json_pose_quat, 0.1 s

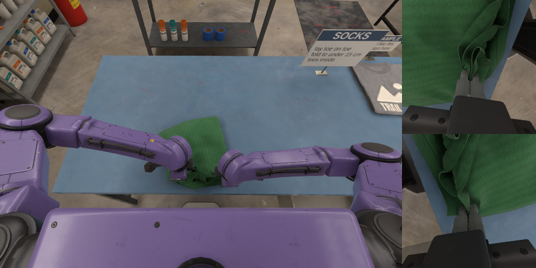R 277 -91 873, 14 0 -99, 99 1 14, 6. L 283 70 884, 0 -1 -100, -100 -1 0, 5. Base. Head 0 63. Camera 113 0 1535, 45 0 -89, 0 -100 0
{"right": {"position": [0.277, -0.091, 0.873], "rotation": [0.049, 0.702, 0.709, 0.051], "gripper": 0.006}, "left": {"position": [0.283, 0.070, 0.884], "rotation": [0.002, 0.712, -0.702, 0.004], "gripper": 0.005}, "base": [0.000, 0.000, 0.000], "head": [0.000, 1.100]}

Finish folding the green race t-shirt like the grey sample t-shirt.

{"right": {"position": [0.284, -0.095, 0.902], "rotation": [0.046, 0.702, 0.709, 0.048], "gripper": 0.005}, "left": {"position": [0.289, 0.074, 0.909], "rotation": [-0.004, 0.712, -0.702, 0.010], "gripper": 0.000}}
